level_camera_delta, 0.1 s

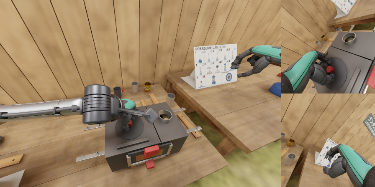R 392 169 376, -4 89 46, -5 -46 88, 26, tips 14 26 124, 24 67 126, 7 67 125, -10 40 66, -21 39 60. L -40 330 244, 1 100 2, -23 3 -97, 34, tips 15 -22 124, 24 -72 126, 6 -71 125, -10 -40 66, -21 -39 60. Base. Head -3 23. Camera 536, 1 61 79, 100 -1 0

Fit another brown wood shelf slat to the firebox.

R500500500500500500501t500500500i500500500m500500500r500500500l500500499 L500494500500500500501t500500500i500501500m500500500r500500500l500500500 B500500500
